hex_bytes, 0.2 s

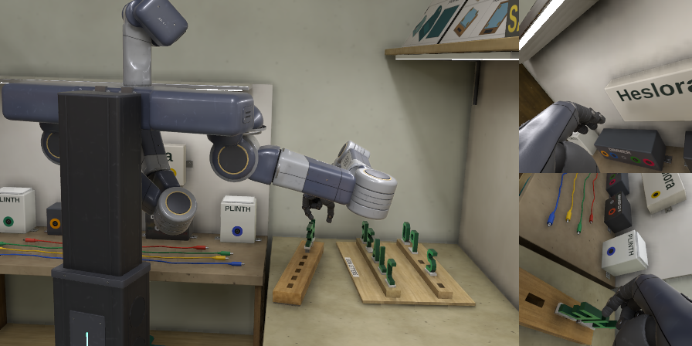R 185 441 1654, 19 92 35, -87 -1 49, 24, tips 15 20 124, 15 74 126, 7 43 73, -10 40 64, -22 41 56. L -372 281 1706, -9 92 38, 57 36 -74, 96, tips 15 12 123, 21 -106 124, 4 -106 125, -13 -107 122, -28 -104 102. Base. Camera 1462, 1 19 98, 100 -3 0

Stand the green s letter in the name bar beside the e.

7E473C7EC8AB8A69A9BED8008008008008008008008008008007FA80E7FF80080F800800800800800800000800800800800800800800800800800800800800800800800800800
